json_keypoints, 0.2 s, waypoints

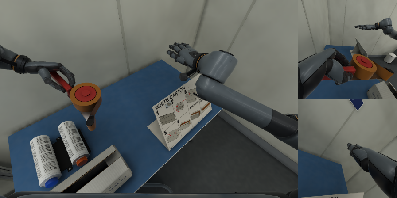R 577 -130 1167, 40 10 -91, 88 23 41, 28, tips 58 103 74, 33 142 96, 6 153 102, -22 144 97. L 474 323 1156, -45 -52 -72, -77 64 1, 16, tips 17 -30 123, 25 -62 125, 6 -62 124, -14 -60 121. Base. Head 0 52. Camera 126 0 1517, 62 0 -78, 0 -100 0
{"right": {"points": [529.3, -142.2, 1275.8, 556.3, -135.8, 1156.6, 598.6, -124.6, 1176.5], "thumb": [58.0, 102.9, 74.3], "index": [33.3, 142.2, 96.3], "middle": [5.6, 152.8, 101.6], "ring": [-21.9, 144.2, 97.1]}, "left": {"points": [527.8, 385.4, 1242.6, 460.0, 334.1, 1156.0, 487.2, 311.3, 1155.6], "thumb": [17.3, -30.1, 123.3], "index": [24.9, -62.5, 125.2], "middle": [5.6, -61.8, 124.2], "ring": [-13.8, -60.2, 120.6]}, "base": [0.0, 0.0, 0.000], "head": [0.001, 0.902]}

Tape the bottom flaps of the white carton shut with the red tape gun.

{"right": {"points": [528.8, -142.4, 1276.2, 555.9, -135.9, 1157.1, 598.0, -124.8, 1176.9], "index": [33.8, 142.2, 96.2], "middle": [5.6, 152.5, 101.9], "ring": [-21.6, 144.2, 97.1]}, "left": {"points": [528.4, 386.1, 1252.5, 465.8, 329.1, 1166.9, 481.7, 315.7, 1166.7], "thumb": [21.8, -66.7, 106.4], "index": [22.8, -39.6, 115.6], "middle": [5.6, -51.2, 120.1], "ring": [-13.9, -56.1, 119.3]}, "base": [0.3, 0.0, 0.000], "head": [0.001, 0.904]}
